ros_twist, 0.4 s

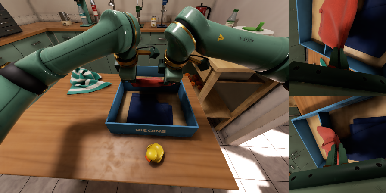R 567 -70 150, 41 1 -91, -91 -1 -41, 7. L 570 70 150, 41 -1 -91, -91 0 -41, 3. Base. Head 3 46. Camera 230 4 398, 70 4 -72, 5 -100 0

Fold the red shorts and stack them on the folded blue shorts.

right_twist: {linear: {x: -0.085, y: 0.000, z: -0.043}, angular: {x: 0.00, y: 0.14, z: 0.00}}
right_gripper: {position: 0.004}
left_twist: {linear: {x: -0.085, y: 0.000, z: -0.042}, angular: {x: 0.01, y: 0.15, z: 0.00}}
left_gripper: {position: 0.000}
cmd_vel: {linear: {x: 0.000, y: 0.000}, angular: {z: 0.000}}
head: {pan: 0.00, tilt: 0.00}
